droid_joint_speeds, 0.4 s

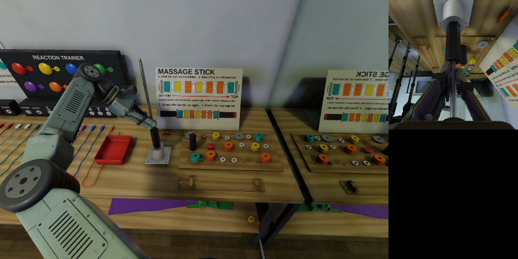R joints -73 89 78 60 52 100 87, 728 285 182, 12 -69 -72, 99 16 1, 9. Torso joints 617. Base. Head 11 42. Camera 238 17 623, 73 15 -67, 20 -98 0

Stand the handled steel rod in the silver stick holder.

[-0.02, -0.14, 0.07, 0.03, 0.10, -0.10, 0.08, 1.00, 0.000, 0.000, 0.000, 0.000, 0.00, 0.00]
